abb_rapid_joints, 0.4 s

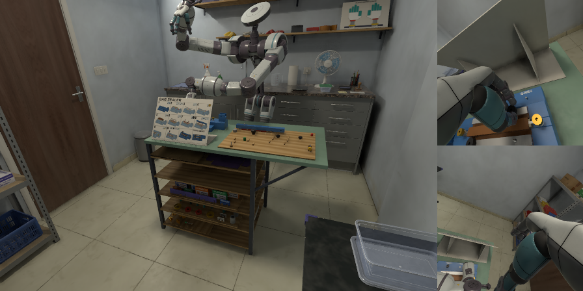R joints 113 47 -57 104 -104 106 -131, 650 -221 1494, 0 0 -100, 100 0 0, 119, tips 21 -14 152, 30 130 154, 6 130 155. L joints 70 1 -75 79 19 -108 102, 700 -174 917, 0 2 -100, -79 -61 -1, 14, tips 22 -41 153, 33 -76 154, 8 -76 154. Torso joints 544. Base. Camera 1834 1043 1395, -70 -58 -41, -63 78 -4
T_ROB_R: MoveAbsJ [113.2,47.4,-57.0,103.9,-104.4,106.3,-130.6], vmax, fine, tool0;
T_ROB_R: g_MoveTo 119.0;
T_ROB_R: Set_thumb [21.3,-13.6,151.9];
T_ROB_R: Set_index [30.0,129.6,153.6];
T_ROB_R: Set_middle [5.7,130.3,154.5];
T_ROB_L: MoveAbsJ [70.4,0.5,-75.5,79.3,19.2,-107.7,102.3], vmax, fine, tool0;
T_ROB_L: g_MoveTo 14.5;
T_ROB_L: Set_thumb [21.7,-41.1,152.6];
T_ROB_L: Set_index [33.4,-75.7,154.4];
T_ROB_L: Set_middle [8.4,-76.2,154.0];
Set_torso [544.3];
Set_base [0.0,0.0,0.0];

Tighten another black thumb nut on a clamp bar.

T_ROB_R: MoveAbsJ [113.0,47.4,-57.0,103.9,-104.4,106.2,-130.7], vmax, fine, tool0;
T_ROB_R: Set_thumb [21.2,-13.5,151.9];
T_ROB_L: MoveAbsJ [72.4,9.3,-79.3,88.7,23.9,-88.7,80.3], vmax, fine, tool0;
T_ROB_L: g_MoveTo 0.0;
T_ROB_L: Set_thumb [21.7,-46.1,151.6];
T_ROB_L: Set_index [33.4,-72.7,153.4];
T_ROB_L: Set_middle [8.4,-73.4,153.2];
